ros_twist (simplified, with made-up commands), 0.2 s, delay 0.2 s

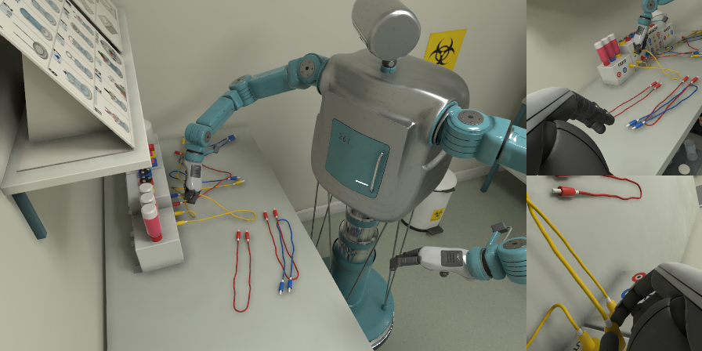R 496 -385 107, 31 -37 -87, 44 87 -21, 2, tips 18 34 106, 19 58 108, 7 45 63. L 292 327 250, -18 -34 -92, -64 75 -15, 96, tips 15 12 123, 21 -106 124, 4 -106 125. Base. Camera 920 491 978, -51 -58 -64, -75 66 0

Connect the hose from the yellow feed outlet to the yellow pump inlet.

right_twist: {linear: {x: 0.003, y: 0.000, z: -0.007}, angular: {x: 0.01, y: 0.00, z: 0.02}}
right_gripper: {position: 0.000}
right_thumb: {thumb_x: -0.002, thumb_y: -0.012, thumb_z: 0.013}
right_index: {index_x: -0.004, index_y: 0.017, index_z: 0.018}
right_middle: {middle_x: 0.000, middle_y: 0.000, middle_z: -0.005}
left_twist: {linear: {x: 0.000, y: 0.000, z: 0.000}, angular: {x: 0.00, y: 0.00, z: 0.00}}
left_gripper: {position: 0.096}
left_thumb: {thumb_x: 0.000, thumb_y: 0.000, thumb_z: 0.000}
left_index: {index_x: 0.000, index_y: 0.000, index_z: 0.000}
left_middle: {middle_x: 0.000, middle_y: 0.000, middle_z: 0.000}
cmd_vel: {linear: {x: 0.000, y: 0.000}, angular: {z: 0.00}}
